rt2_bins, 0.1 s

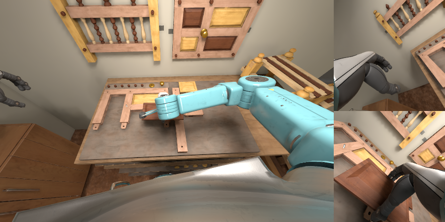R 444 -61 116, 12 -2 -99, 98 -16 12, 96, tips 16 -24 117, 22 87 126, 4 87 127. L 470 421 286, 21 2 -98, -97 -10 -21, 54, tips 15 -12 125, 21 -81 126, 4 -82 125. Base. Head -11 55. Camera 115 -14 568, 56 -11 -82, -20 -98 0

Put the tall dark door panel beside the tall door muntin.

0 120 145 126 128 128 128 39 128 128 128 128 128 128 128 128 128 128 128 128 128 128 128 111 128 128 128 128 128 128 128 128 128 128 128 128 128 128
